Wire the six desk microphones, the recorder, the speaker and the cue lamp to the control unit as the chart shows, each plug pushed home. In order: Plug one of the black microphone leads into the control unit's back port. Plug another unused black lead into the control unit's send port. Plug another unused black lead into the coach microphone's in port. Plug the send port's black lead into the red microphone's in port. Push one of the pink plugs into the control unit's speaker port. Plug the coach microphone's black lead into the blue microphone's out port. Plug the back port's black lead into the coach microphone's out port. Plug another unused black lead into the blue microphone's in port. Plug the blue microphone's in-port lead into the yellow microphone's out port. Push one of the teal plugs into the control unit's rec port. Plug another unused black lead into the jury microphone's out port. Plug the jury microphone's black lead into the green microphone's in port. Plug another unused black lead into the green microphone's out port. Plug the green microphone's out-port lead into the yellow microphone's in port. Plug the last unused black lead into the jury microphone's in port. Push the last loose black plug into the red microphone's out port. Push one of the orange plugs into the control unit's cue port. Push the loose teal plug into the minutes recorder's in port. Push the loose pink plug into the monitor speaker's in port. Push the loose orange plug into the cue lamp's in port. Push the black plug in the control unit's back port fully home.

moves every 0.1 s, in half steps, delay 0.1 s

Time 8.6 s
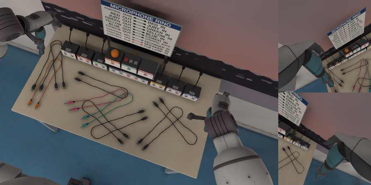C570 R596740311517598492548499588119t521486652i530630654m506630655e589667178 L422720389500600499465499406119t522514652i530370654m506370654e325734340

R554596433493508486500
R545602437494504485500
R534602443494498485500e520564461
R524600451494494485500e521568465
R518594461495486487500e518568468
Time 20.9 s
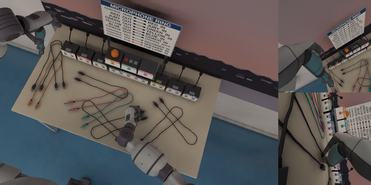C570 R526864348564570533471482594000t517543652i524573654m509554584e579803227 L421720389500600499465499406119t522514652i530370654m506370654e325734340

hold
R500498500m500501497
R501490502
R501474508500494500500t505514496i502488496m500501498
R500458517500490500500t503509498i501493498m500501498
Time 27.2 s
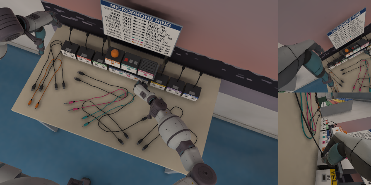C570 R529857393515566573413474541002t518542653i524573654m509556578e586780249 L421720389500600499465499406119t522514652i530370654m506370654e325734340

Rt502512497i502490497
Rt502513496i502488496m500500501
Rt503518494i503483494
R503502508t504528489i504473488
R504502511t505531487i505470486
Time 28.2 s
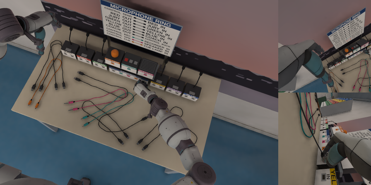C570 R530857395515566573413474541000t518544652i526572654m509556579e586780251 L421720388500600499465499406119t522514652i530370654m506370654e325734340

R506504517
hold
hold
R504504511t506529489i504472488
R502504506t506526491i503476490
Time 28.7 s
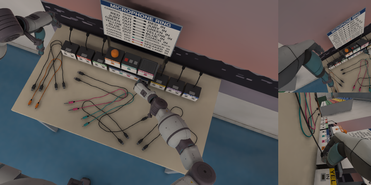C570 R530857395515566573413474542000t519544652i526572654m509556579e586780251 L421720388500600499465499406119t522514652i530370654m506370654e325734340

R501502502t505523492i503478491
R499502498t505521493i503480492
R499502498t505520494i502481493
R499500498t506519494i503482494
Rt505513496i502488496m500500499
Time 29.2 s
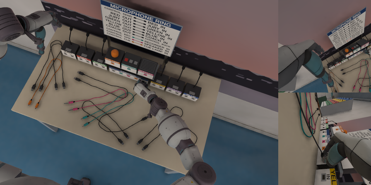C570 R530857394515566573413474541001t517543652i524573654m509556579e586780250 L422720389500600499465499406119t522514652i530370654m506370654e325734340

Rt505507498i501493498
hold
Li499500500m500508500
Ri501493498 Li496500500m500532494
Li494500499m501561471
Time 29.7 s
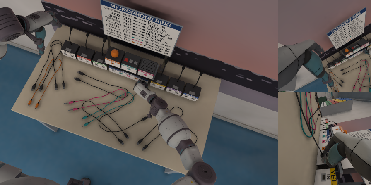C570 R530857394515566574413474541002t518542652i524573655m509556578e586780250 L422720389500600499465499406116t522514652i528371654m506384653e325734340

Li494500499m502561446
Li496500499m502536454
hold
Lm501503491
Lm501501493
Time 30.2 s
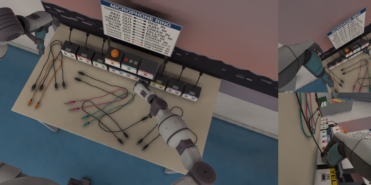C570 R530857394515566574413474541002t518542652i524573655m509556578e586780250 L422720389500600499465499406085t522514652i522371652m508445598e325734340

Lm500500495
Rt504510498i501491497
Rt504512497i502489496
Rt502507498i501493498 L500506500t500497501i499511502
R500500500t500501500i500499500 L503520501501500504500t500494501i500514502e483490489
Rt500499500i500501500 L503542501505500507500t500491501i500514501e475488484
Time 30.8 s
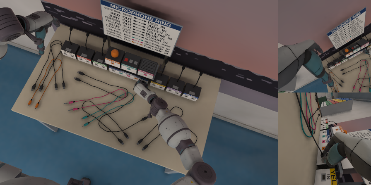C570 R530857394515566573413474541002t517542653i524573655m509556578e586780250 L422721389500600499465499406080t522512652i521378654m508445593e324734340

R501496502t501499500 L503566503508500510500t500490500i500511500e474506482
R499494498t501499500i500501500 L504594505509502514500t500490500i500511500e480528486
R496482495i500501500 L507604506512502515500t500490500i500511500e484534487
R495474481t500496500i499504500 L507610508512500515500t500490500i500510500e487536488
R496458465500502500500t500496500 L507610506512500515500t500489500i500510500
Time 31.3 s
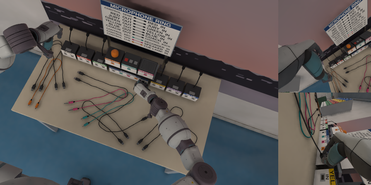C570 R529856393515566573413474541005t518540653i524576655m509556578e588778249 L422742391488599507464502407054t522496653i522398654m508445593e319739336

R503454444499504498500t501497500i499503500m500500502 L506612504511500517500t499489500i500510500
R510452428499506496500t502498500m500499507 L507614502513502517500t500489500i501511500
R523450417496510495500t503499500i500501500m500497507 L508614504513502517500t500489500i501511500
R529448411496512495500i500501500m500500506 L508614504513500517500t500490500i501511500e504538494
R533448411496512495500m500500503 L507614506513500517500t500490500i500503500e509536497
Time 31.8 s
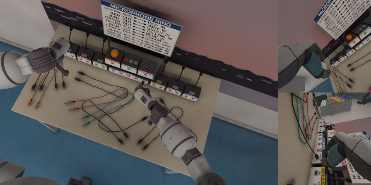C570 R532843376521567571415477547010t520536653i523580655m509554585e597770232 L423771392474595517463506407028t522479653i523414654m508446593e319750334

R538450412493512494500m500500503 L507612506513500517500t500490500i500503500e512540498
R545456413493512494500m500500503 L507616506513500517500t500494500i500499500e517546500
R554460416493512494500 L507614506513500517500t501496499i501507499m500500499e521556499
R564468419494512496500m499500503 L507616506513500517500t500501500i500499500m501500500e524564495
R572470424494514496500m499500503 L507614506513498517500t500498500i500501500m500500501e526560495
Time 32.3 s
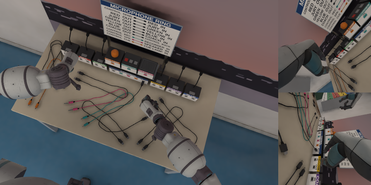C570 R544831353532569565419484557011t521536653i523580655m509554589e605757210 L424801394461588526462511408014t522468653i524420654m508446592e323763334

R577474425493514494500m500500503 L507614506513498517500t500497501m500500501e529554498
R577474427493512494500 L507614506513498517500t500494499i500505499m500500499e531552497
R577476425493512494500 L507616506513500517500t501482495i502518495m500500496e533554498
R577474427494512496500 L507612508514500514500t500499500i500499501m499500500e535550498
R575476426494512496500 L507610506512500515500t500496499i500500501m500501500e537550497
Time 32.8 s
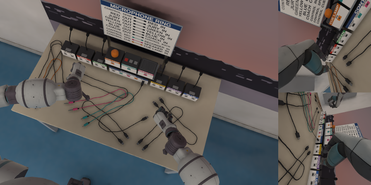C570 R564824333543570558426491566011t521536653i523580655m509554593e607743188 L425829396448578535462515409000t522456651i525430652m509445591e332776333

R577470427494512496500 L505594509510498511500t499508502i498490502m500500502e535544496
R575474426494512496500 L504580511508498510500i499495501e533536496
R572478429494512496500 L505568513505500507500e526530497
R561480441494512496500 L507554512504500505500e523524498
R545486456495508498500 L504540511e516518498
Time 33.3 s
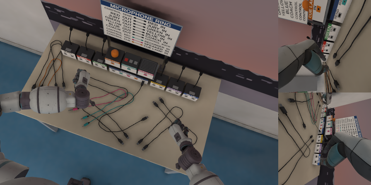C570 R584817314551570549433497574011t521536653i523580655m509554593e603731168 L426851399441570539461517410010t521464653i523420655m508446593e340786332

R529490474497506497500 L503528508e510510498
R513496489 L500514504
L499506503
R500502500498500501500
hold
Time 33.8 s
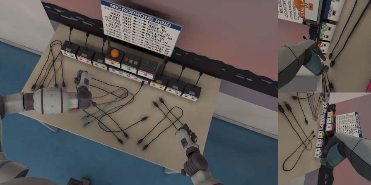C570 R589816309554570546435499576011t521536653i523580655m509554593e602729164 L427856400440570539461518410011t521464653i523420655m508446593e341787332

hold
hold
hold
L500504500
L500508500503500501500
L498512501
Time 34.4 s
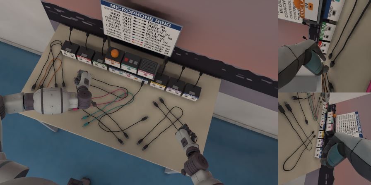C570 R589816309554571546435500576011t521536653i523580655m509554593e602729164 L427857401440569540461518410011t521464653i523420655m508446593e342787332

L498512501
L498510501500498500500
L500510500
L500510500
L500512500
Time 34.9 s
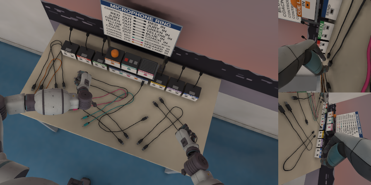C570 R589816309554571546435499576011t521536653i523580655m509554593e602729164 L426860401440569540462519409011t521464653i523420655m508446593e342789331

L500512500
L502512499
L502510499
L500510500
L498508501
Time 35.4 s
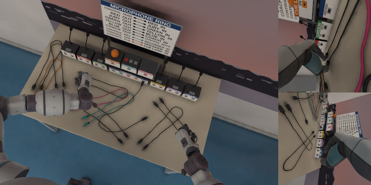C570 R589816309554571546435499576011t521536653i523580655m509554593e602729164 L426863401440569540462519409011t521464653i523420655m508446593e343790331

L500506500
L500504500
L500506500
Lt501501501
L498500501
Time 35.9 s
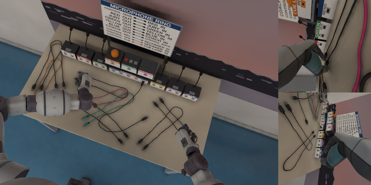C570 R589816309554571546435499576011t521536653i523580655m509554593e602729164 L427864400440569540462518409010t519463653i523420655m508446593e344791331

L498498501t503502501
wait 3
Lt502502500
L498504501
L498512501t503502501
L500514500t503502501
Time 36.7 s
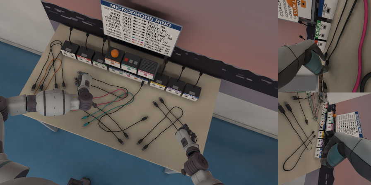C570 R589816309554571546435499576011t521536653i523580655m509554593e602729164 L426863401440569540462519409011t520464653i523420655m508446593e344791331

Lt504503501
L497510503
Lt507504501
Lt508504501
Lt505498501i501504500
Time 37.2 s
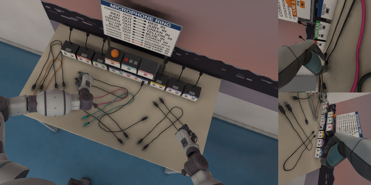C570 R589816309554571546435499576011t521536653i523580655m509554593e602729164 L427864400439569539462518409010t518463653i523420655m508446593e344791331

Lt504496501i501505500
Li501505500
Lt504495500i500505500
Lt504494500i500505500
Lt505497500i500501500
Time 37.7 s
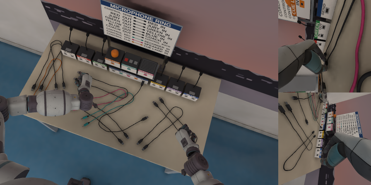C570 R589816309554571546435499576011t521536653i523580655m509554593e602729164 L427864400439569539462518409003t516459653i524426655m508446593e344791331

Lt505494499i501506498m500500499
Lt506487496i502513495m500501496
Lt506482494i503518493
Li503516494m500500496
Lm500500496
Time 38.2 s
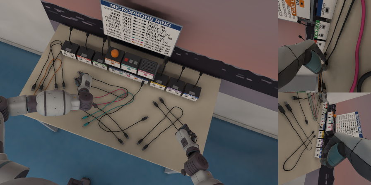C570 R589816309554571546435499576011t521536653i523580655m509554593e602729164 L427864401439569539462518409000t516458652i524428654m508446589e344791331

Li503516495m500500496
Lm500500496
hold
Lt507483495i502516494m500500496
L498502501
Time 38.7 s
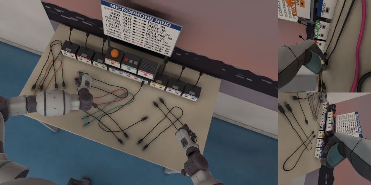C570 R589816309554571546435499576011t521536653i523580655m509554593e602729164 L427864401440569540462519409000t517458652i525428655m508446583e344791330

L498494501500502500500m500499497
L502482499500506500500
L508466499500510500500t505485496i501513495m500499498
L521454499500518500500t504490498i500508498m500499498
L533452498500528500500t504492498i500506498
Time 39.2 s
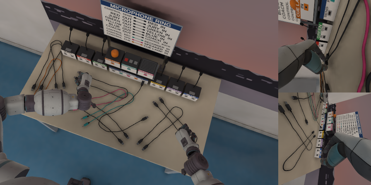C570 R589815309554571546435499576011t521536653i523580655m509554593e602729164 L429858401443569544455519413002t518458653i524428655m508444579e341788331

L542458497500534500500i501507498e476464511
L546464498500538500500t503490497i501510497
L547474500498540501500t503488497i502511496
L544486497497542499500t503486496i502513495
L541496496499542498500t503484496i503514495
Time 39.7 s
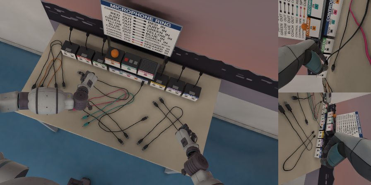C570 R589816309554571546435499576011t521536653i523580655m509554593e602729164 L441850401460569560429518432002t519458653i524428654m508444578e335780333

L537502495499540498500t503482495i503516495
L539504496499540498500t503482494e482474502
L539504496499542498500i502517494
L538504499500542500500
L537504497498542501500
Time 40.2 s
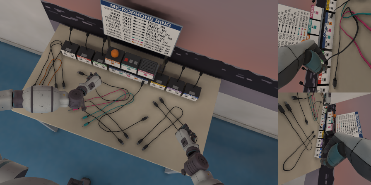C570 R589816309554571546435499576011t521536653i523580655m509554593e602729164 L452850400484569571409518462001t517457653i525428655m508444578e331775333

L537502497497542499500
L538504499499542498500
L539504501499542498500
L538504499497542499500
L537504501498540501500
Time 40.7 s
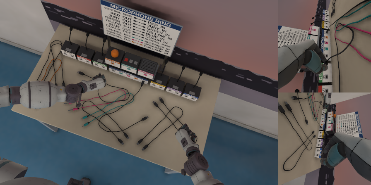C570 R589816309554571546435500576011t521536653i523580655m509554593e602729164 L463851399511569571402518497001t517457653i525428655m508444578e331770335

L539504501498540501500
L539506503498538501500
L537508508497534499500
L533516515497528499500
L529522521500520500500
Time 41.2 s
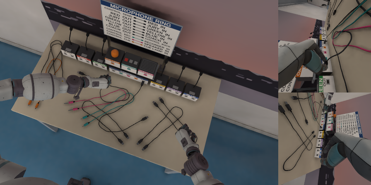C570 R589816309554571546435500576011t521536653i523580655m509554593e602729164 L474853401532569565405518527001t517457652i525428655m508444578e337766341

L525522521500512500500t505486496i502514495
L516516515498508501500t505491498i501509497
L509508507t505493499i501507498
L503502503
Lt503491498
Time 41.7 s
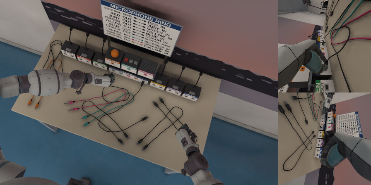C570 R589816309554571546435500576011t521536653i523580655m509554593e602729164 L478856404536570562407518533003t519459653i525428655m508444578e343767343

hold
hold
hold
L501504504503498501500
L505504507505498502500
L505506509506496504500
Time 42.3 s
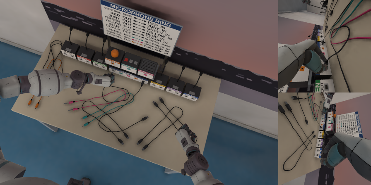C570 R589816309554571546435500576011t521536653i523580655m509554593e602729164 L478857405535569563407517533003t519459653i525428655m508444578e344768343

L507504512506496504500
L507504514t501491498
L506502517
L504500516
L504498516t502490497i501508497
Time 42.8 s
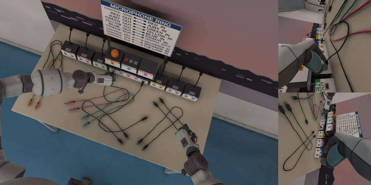C570 R589816309554571546435499576011t521536653i523580655m509554593e602729164 L479858408533568565406515532002t519459653i525428655m508444578e346767344

Lt502489497i501510497m500500501
Lt501487496i501511496
Lt501485495i501513496
Lt502483495i502514495
Lt502481494i502516494
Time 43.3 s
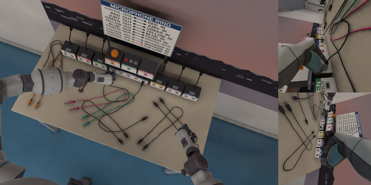C570 R589815309554571546435499576011t521536653i523580655m509554593e602729164 L480857409533568566406515532002t518458653i524428654m509444579e347767345

hold
L501502497t503482494
L499502492
L495502487
L494500485t503487497i502511497m500500499
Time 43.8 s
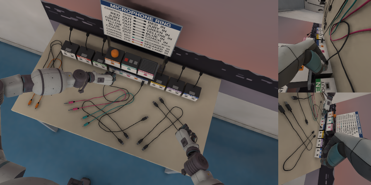C570 R589816309554571546435499576011t521536653i523580655m509554593e602729164 L479858407533568566406514532001t517458653i524429654m509444579e346767344

Lt502492498i501506498
L499500496i501507498
hold
hold
hold
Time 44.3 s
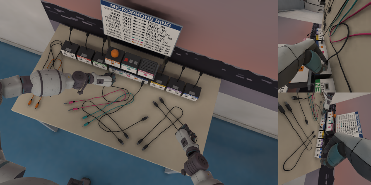C570 R589816309554571546435499576011t521536653i523580655m509554593e602729164 L479858406533568566406515532002t517458653i524427655m509444578e345768344

hold
L500500500500492496500
L501500502499486492500
L501502502498484490500t502491498i502509498m500500501
L503498508500484489500t502492498i502508498
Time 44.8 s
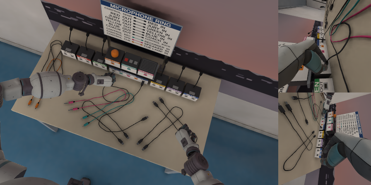C570 R589816309554571546435499576011t521536653i523580655m509554593e602729164 L479857407530567567405519524002t517458653i524427655m509444578e344774340

L503502509502488493500t502491498i502509497
L507502512t502489497i501510496
L506498517t502491497i501508497
L505500513t502492498i500507498
Lt502491498i501508498
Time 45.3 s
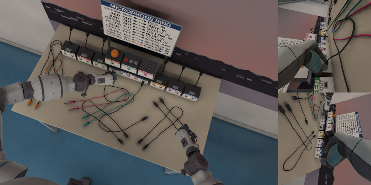C570 R589816309554571546435499576011t521536653i523580655m509554593e602729164 L480857410529566569404522519002t518458653i525428655m509444579e344779338

Lt502489497i501510497
Lt502487497i502512496
Lt502486496i502514495
L501502504t502481494i502518493
L502502506t504471489i504528488m500500501
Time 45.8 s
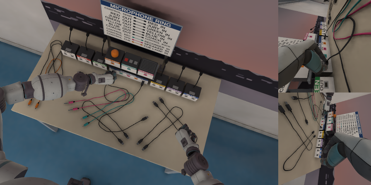C570 R589816309554571546435499576011t521536653i523580655m509554593e602729164 L480857410529566569404522519001t517458653i525428655m509444579e345779338

L503502509t505467487i505531486
L506502515m501500500
L507502519m500500499
L506504521
L506504523
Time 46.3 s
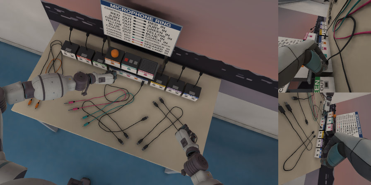C570 R589815308554571546435499576011t521536653i523580655m509554593e602729164 L480857411529566569404522519000t518458653i526429654m509444579e346779339

Lt507467487
hold
hold
hold
L501504508t506469488i503528487
L501504504t506473490i503525489
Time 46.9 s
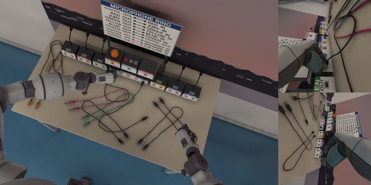C570 R589815308554571546435499576011t521536653i523580655m509554593e602729164 L481857412529566569404522519000t518457653i527429655m509444579e346779339

L499504498t506476492i502522491
L498502494t506477493i503521492
Lt506479493i503520492
L499502496t505485496i501514495
L499500496
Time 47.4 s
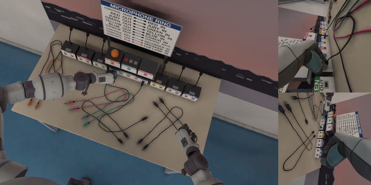C570 R589816309554571546435500576011t521536653i523580655m509554593e602729164 L481858411529566570404522519001t517458653i524428655m509444579e345779339

Lt505487497i502513496
Lt504489497i501511496
R496504506500494500500 Lt501496499i500504499
R492508514501488502500 L499500498t500501500i501500500
R488514526503478501500 L499498498i500499500
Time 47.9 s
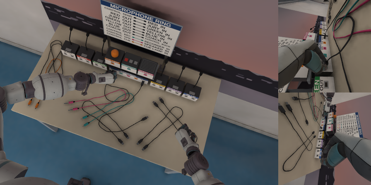C570 R588817310551571548432499574011t521536653i523580655m509554593e603730165 L480858411529566570404522519003t517459653i524427655m509444579e345779339

R485518533503472501500 L500496500t501501500
R486520533503474501500 L499494498
R491514527503480503500 L500490496t500503500i499498500
R493510522501484502500 L498488494t501506499i499494499m500501503
R492510518501486502500 L497488492t502505500m500502505
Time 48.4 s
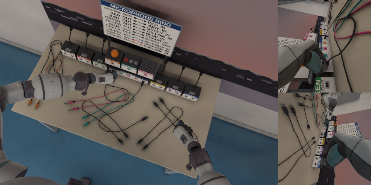C570 R584821318539571559419497558011t521536653i523580655m509554593e604733172 L480856410529566570404522519008t517462653i524423655m509444579e345777339

R492512518501486502500 L497490492t503502500m500501509e495486504
R492514520501484502500 L495486491m500499506e491484503
R493512522501482502500 L491480486t502499500m500500504e484480502
R489514523501482502500 L486482480500498500500m500500503
R489512523503482501500 L484478478m500500503
